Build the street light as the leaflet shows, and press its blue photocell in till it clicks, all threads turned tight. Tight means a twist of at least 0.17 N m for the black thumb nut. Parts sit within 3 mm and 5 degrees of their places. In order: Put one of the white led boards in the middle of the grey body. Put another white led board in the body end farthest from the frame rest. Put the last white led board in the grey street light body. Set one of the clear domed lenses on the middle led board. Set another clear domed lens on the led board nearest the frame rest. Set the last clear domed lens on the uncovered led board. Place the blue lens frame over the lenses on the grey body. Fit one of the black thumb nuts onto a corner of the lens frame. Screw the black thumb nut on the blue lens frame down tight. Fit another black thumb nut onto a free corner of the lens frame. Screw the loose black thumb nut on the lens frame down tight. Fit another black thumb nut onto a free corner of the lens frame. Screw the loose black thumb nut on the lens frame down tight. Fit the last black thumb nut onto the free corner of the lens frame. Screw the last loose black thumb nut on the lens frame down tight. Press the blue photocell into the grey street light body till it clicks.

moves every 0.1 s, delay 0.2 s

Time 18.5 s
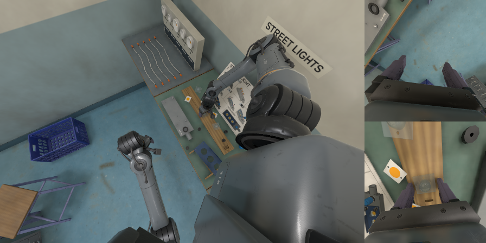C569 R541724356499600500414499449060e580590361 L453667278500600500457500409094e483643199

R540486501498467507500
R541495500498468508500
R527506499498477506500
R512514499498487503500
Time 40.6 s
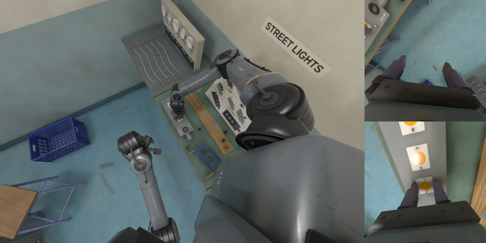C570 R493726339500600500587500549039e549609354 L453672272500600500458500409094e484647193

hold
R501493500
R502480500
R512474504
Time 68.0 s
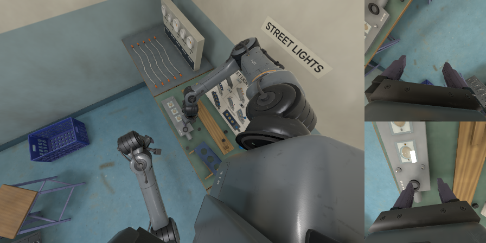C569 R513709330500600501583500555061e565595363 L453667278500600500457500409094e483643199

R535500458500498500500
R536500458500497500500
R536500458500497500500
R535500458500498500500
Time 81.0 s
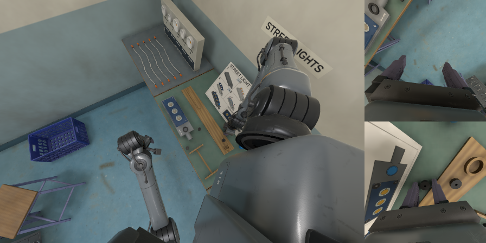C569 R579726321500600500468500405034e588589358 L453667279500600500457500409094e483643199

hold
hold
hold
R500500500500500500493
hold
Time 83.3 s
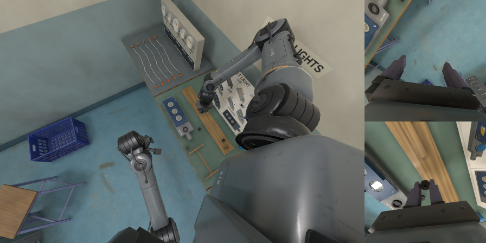C569 R532707354501600500597499525024e580580364 L453667278500600500457500409094e483643199

R466499524500455500500
R464499525500455500500
R465500524500455500500
R463499525500454501500
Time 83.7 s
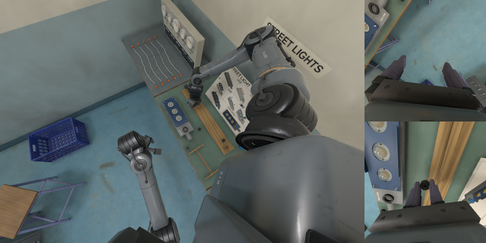C570 R517712358500600501559499581024e573590359 L453672273500600500458500409094e484647193

R462498527500454500500
R461498528500455500500
R460499528500455500500
R459501529500456500500
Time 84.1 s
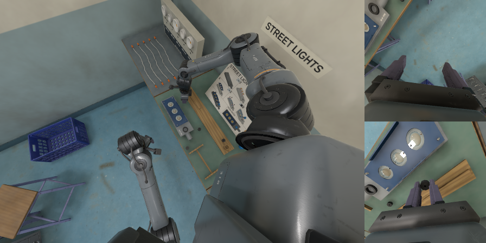C570 R501711370500600500494500600024e561596359 L453672272500600500458500409094e484647193

R460505528501459500500
R473513519501470500500
R489519508501482500500
R499514502500491500500
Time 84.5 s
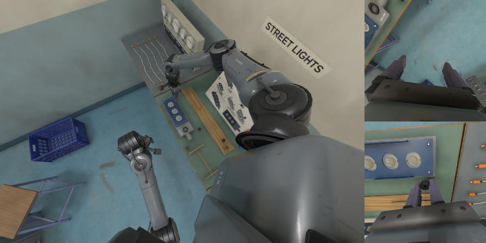C570 R484713382500600500436500577024e541601357 L453672272500600500458500409094e484647193

R500505501
hold
hold
hold
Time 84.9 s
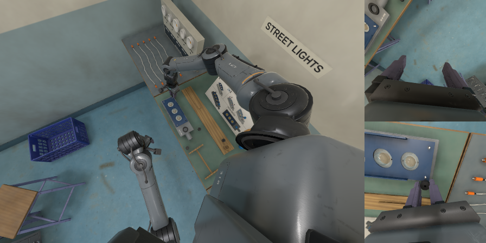C570 R482718383500600500428500569024e534604354 L453672272500600500458500409094e484647193

hold
hold
R497501498
R495502496
R495502496
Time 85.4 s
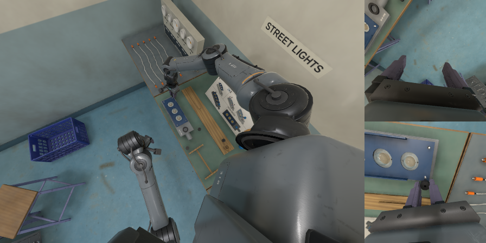C570 R482718383500600500428500569024e534604354 L453672272500600500458500409094e484647193

R497501498
R498501499
R499503500
R500504500
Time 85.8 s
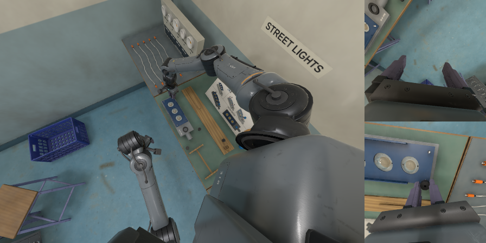C570 R480718382500600500428500569024e533604353 L453672272500600500458500409094e484647193

R500504499
R500505500
R500506500
hold
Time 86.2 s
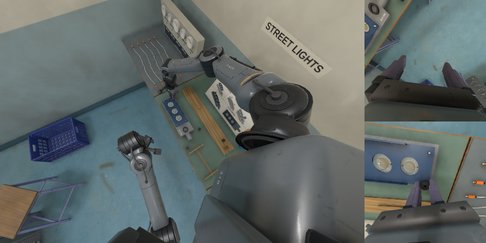C570 R480720381500600500428500569024e532605353 L453672272500600500458500409094e484647193

hold
R501502500501523500500
R500502500501546500500
R500502500500555500500
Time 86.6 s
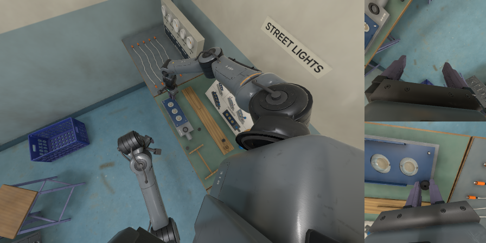C570 R480721381500600500428500569024e531606352 L453672272500600500458500409094e484647193

R500502500500556500500
R500502500500556500500
R500502500500556501500
R500502501500556500500
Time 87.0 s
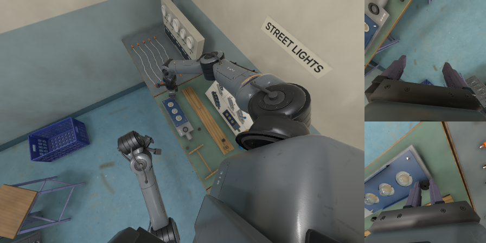C570 R480721381500600500495500600024e532609351 L453672272500600500458500409094e484647193

R500502501500556500500
R500502501500556500500
R500502501501556500500
R500502501501556500500
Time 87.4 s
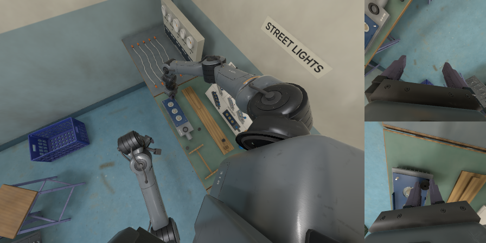C570 R480721381500600500571500571024e534613349 L453672272500600500458500409094e484647193

R501502501500556500500
R501502502500556500500
R501502502500556500500
R501502502500556500500
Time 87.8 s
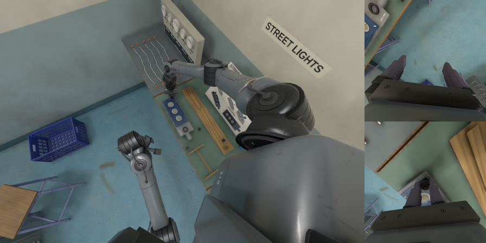C570 R480721381500600500600500505024e535616347 L453672272500600500458500409094e484647193

R501502501500556500500
R502502501501556500500
R502502501500556500500
R502502501500556500500
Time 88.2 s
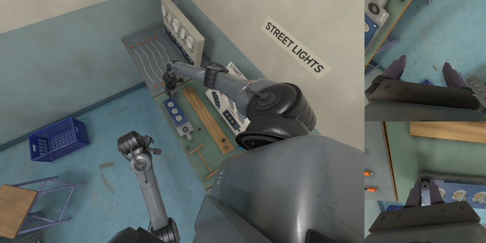C570 R480721381499600500563500422024e536620345 L453672272500600500458500409094e484647193

R502502501500556500500
R502502501500556500500
R502502500500556500500
R502502500499556500500
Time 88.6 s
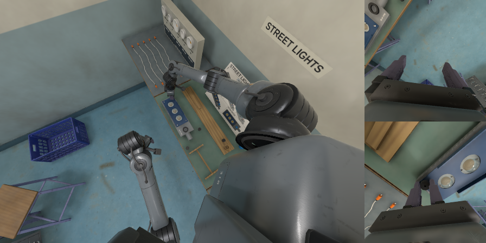C570 R480721381499600500484500401024e538624342 L453672272500600500458500409094e484647193

R502501500499556500500
R501501500499555500500
R501501500499552500500
R501501500500533500500
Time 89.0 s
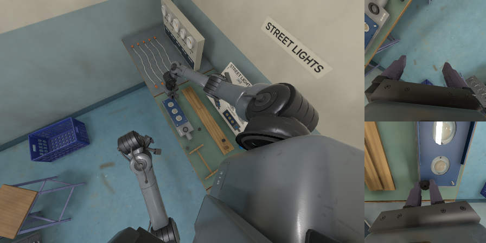C570 R480721381500600501422500437024e538628337 L453672272500600500458500409094e484647193

R501501500500512500500
hold
hold
R501502499500500500510
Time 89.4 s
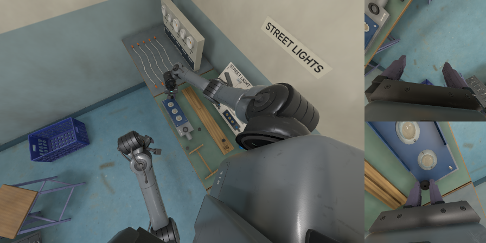C570 R480721381500600500400500492024e538631334 L453672272500600500458500409094e484647193

R501503499500499500507
R500504499500498500500
R500505499500493500500
R500505499500475500500
R500503499500455500500
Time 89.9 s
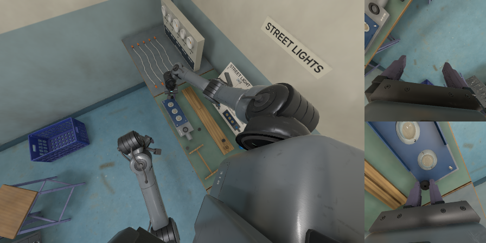C570 R480721381500600500400500491024e538631334 L453672273500600500458500409094e484647193

R500498502500447501500
R500499501500446500500
R500500500500446500500
R500500499500445500500
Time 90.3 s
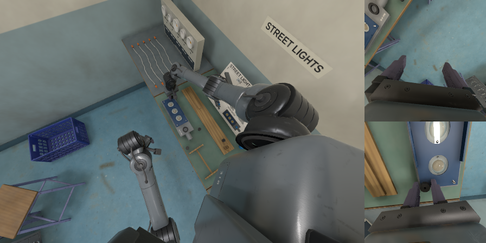C569 R480717387500600500421500439031e537623344 L453667279500600500457500409094e483643199

R500499500500445500500
R500500500500446500500
R499500500500446500500
R500500500500446500500
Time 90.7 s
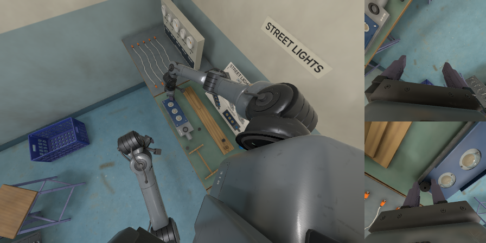C570 R480722381500600500493500400031e537623342 L453672272500600500458500409094e484647193

R500500500500446500500
R500500500500445500500
R500500500500445500500
R500499500500446500500
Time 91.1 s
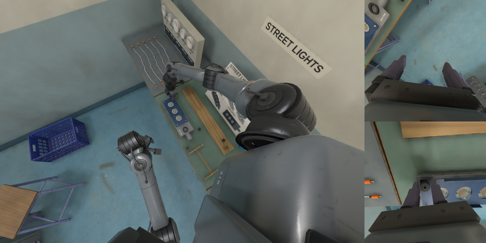C570 R480722381500600500568500427031e535619344 L453672272500600500458500409094e484647193

R500499500501446500500
R500500500501446500500
R500501500500446500500
R500500500500445500500
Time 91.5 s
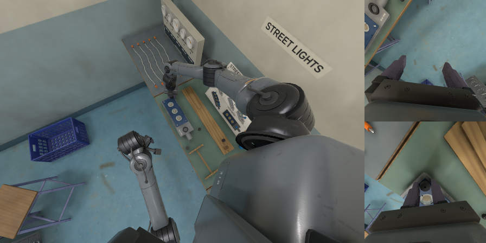C570 R480722381500600501600500501031e535616347 L453672272500600500458500409094e484647193

R500499501500445500500
R500500500500446500500
R500500499500446500500
R500500500500445500500
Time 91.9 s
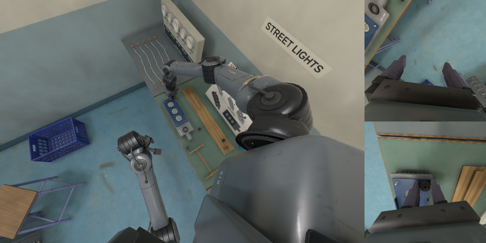C570 R480722381500600501566500575031e533612349 L453672272500600500458500409094e484647193

R500500501500446500500
R500500501500450500500
R500500500500468500500
hold
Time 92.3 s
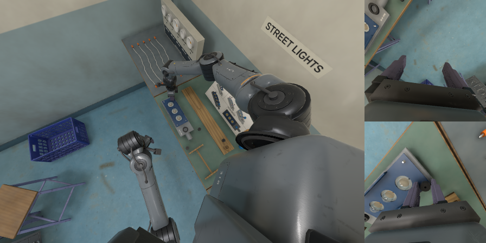C570 R480722381500600500500500600031e532609351 L453672272500600500458500409094e484647193

hold
hold
R500500500500500500489
R500500500500501500500
R500500500500502500500
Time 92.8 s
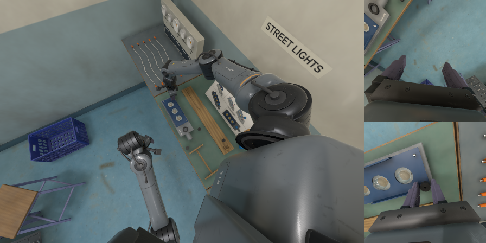C570 R480722381499600500463500593031e531607351 L453672272500600500458500409094e484647193

R500500500500507500500
R500500499500525500500
R500500499500545500500
R500500500500553500494
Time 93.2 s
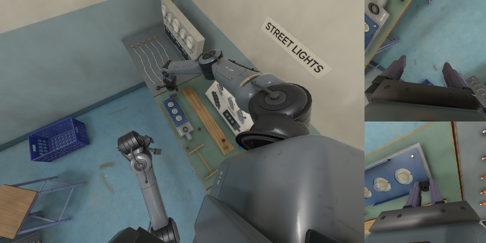C570 R480722381499600500467500594024e531608351 L453672272500600500458500409094e484647193

R500500500500554500500
R500500500499555500500
R500500500499555500500
R500500500500555500500
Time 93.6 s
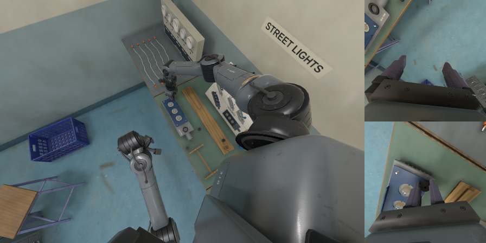C570 R480722381500600501549500587024e533611350 L453672272500600500458500409094e484647193

R500500500500555500500
R500500500500555500500
R500500500500554500500
R500500500500554501500
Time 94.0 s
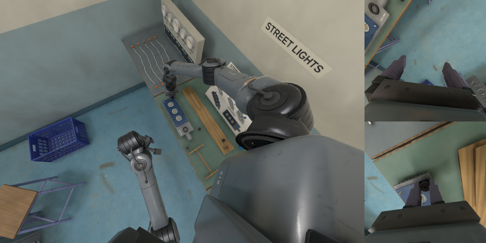C570 R480722381500600500595500532024e534614348 L453672272500600500458500409094e484647193

R500500500500555501500
R500500500500555500500
R500500500500554500500
R500500500500554501500
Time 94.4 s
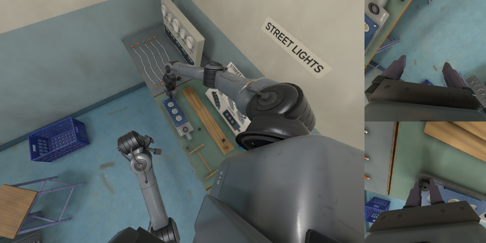C570 R480722381500600501582500443024e535618346 L453672272500600500458500409094e484647193

R500500500500555501500
R500500500500555500500
R500500500499555500500
R500500500500554501500e504512490
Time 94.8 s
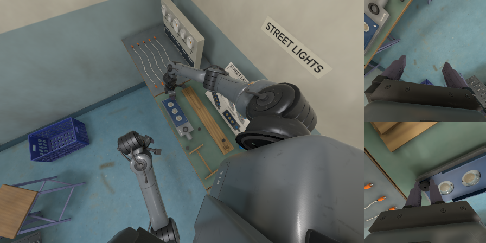C570 R480722381500600501523501403024e536621343 L453672272500600500458500409094e484647193

R500500500500555501500
R500500499500555501500
R499500499499555500500
R499500499499554500500
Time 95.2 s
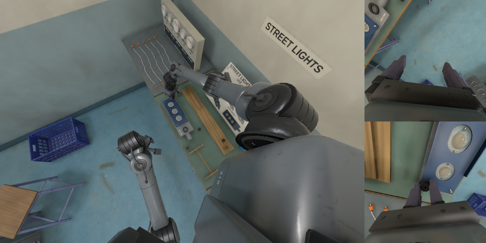C570 R480722381500600501435500424024e537626339 L453672272500600500458500409094e484647193

R499500499500554501500
R499500499500555501500
R499499499500555501500
R499499499500554501500
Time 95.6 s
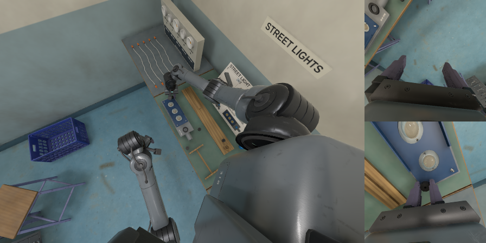C570 R480722381500600501400500497024e538631334 L453672272500600500458500409094e484647193

R499500499499550501500
R499500499499532501500
hold
hold
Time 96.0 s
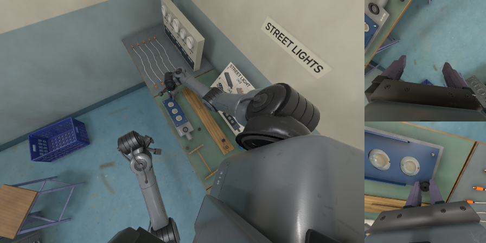C570 R480722381500600500422500562024e538637327 L453672272500600500458500409094e484647193

R499499499500499500510
R499499499500499500507
R499499499500498500500
R499499499500493500500
R499500500500475500500
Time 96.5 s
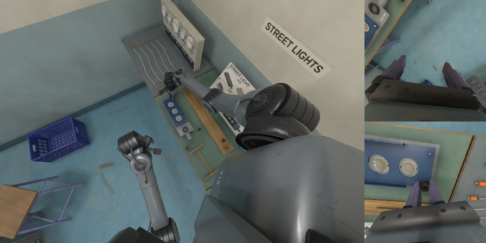C570 R480722381500600500428500569025e538637326 L453672272500600500458500409094e484647193

R499500501500458500500
R500499501500451500500
R500500500500449500500
R500500500500449500500
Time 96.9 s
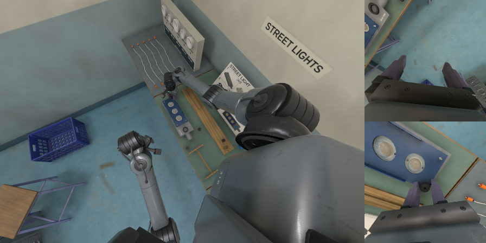C570 R480722381500600501405500531031e538635329 L453672272500600500458500409094e484647193

R500499500500449500500
R500500500500449500500
R500500500500449500500
R500500500499450500500
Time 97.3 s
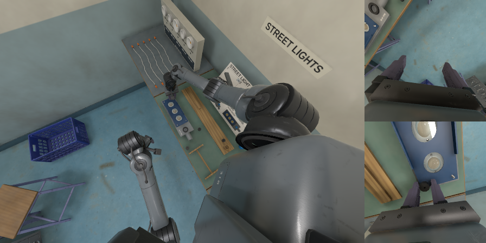C570 R480722381500600501411500455031e538630335 L453672272500600500458500409094e484647193

R500500500500449500500
R500500501500449500500
R500500500500449500500
R500499500500449500500
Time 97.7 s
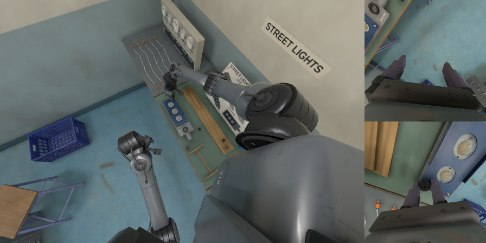C570 R480723381499600500468500405031e538626340 L453672272500600500458500409094e484647193

R500499500500449500500
R500500500500450500500
R500500500501450500500
R500500500501449500500
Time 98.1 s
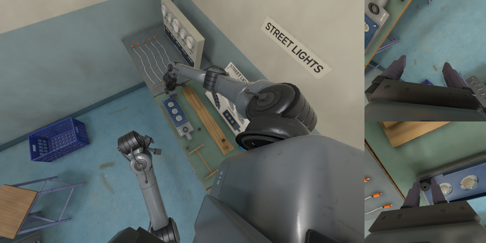C570 R480722381499600500543500410031e536622343 L453672272500600500458500409094e484647193

R500500500500449500500
R499500500500449499500
R500500500500449500500
R500500500500449500500
